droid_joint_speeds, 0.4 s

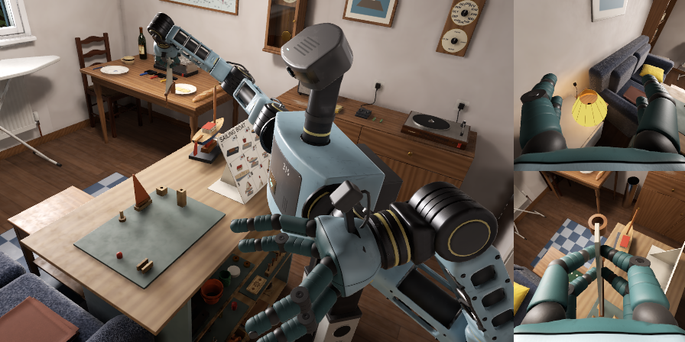R joints 113 85 -80 71 -148 108 -23, 330 -762 512, -13 -70 -70, -97 23 -5, 0, tips 19 -8 129, 19 7 130, -19 8 130, -19 -7 130. L joints 116 127 -51 134 -65 72 -79, 306 407 618, 94 -10 -33, -9 -100 2, 112, tips 19 66 131, 19 -66 131, -19 -66 131, -19 66 131. Torso joints 900. Base. Camera 396 657 924, -26 -80 -54, -96 26 8

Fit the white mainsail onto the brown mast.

[0.00, 0.00, 0.00, 0.00, 0.00, 0.00, 0.00, 1.00, 0.000, 0.000, 0.003, 0.000, -0.002, -0.003, 0.000, 0.000, 0.000, 0.000, 0.000, 0.000, 0.00, 0.00, 0.00, 0.00, 0.00, 0.00, 0.00, 0.00, 0.000, 0.000, 0.000, 0.000, 0.000, 0.000, 0.000, 0.000, 0.000, 0.000, 0.000, 0.000, 0.000, -0.031, -0.030, 0.004]
